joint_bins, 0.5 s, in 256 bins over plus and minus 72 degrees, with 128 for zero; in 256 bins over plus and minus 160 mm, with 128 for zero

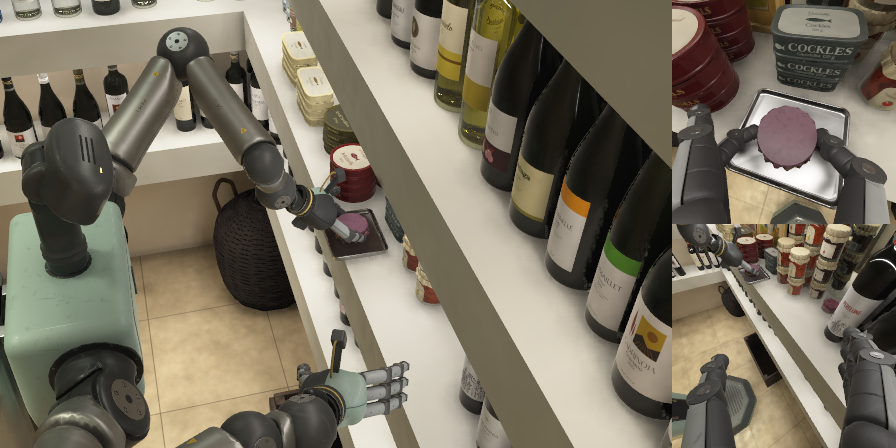R joints 36 123 -21 134 -16 37 -172, 433 -249 197, 46 68 -57, 86 -49 13, 126, tips 0 -75 145, 23 74 147, 0 74 147, -23 74 147. L joints 133 41 -129 130 -71 -28 -86, 580 269 32, 69 22 -69, 22 -97 -8, 61, tips 0 44 145, 23 -87 141, 0 -35 146, -23 -87 141. Torso joints 874. Camera 196 -973 1148, 21 73 -65, 96 -26 2

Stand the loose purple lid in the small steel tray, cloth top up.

128 128 128 128 128 128 128 255 128 128 128 128 128 128 128 128 128 128 128 128 127 128 128 128 128 127 128 94 128 128 128 128 128 128 128 128 128 128 128 128 128
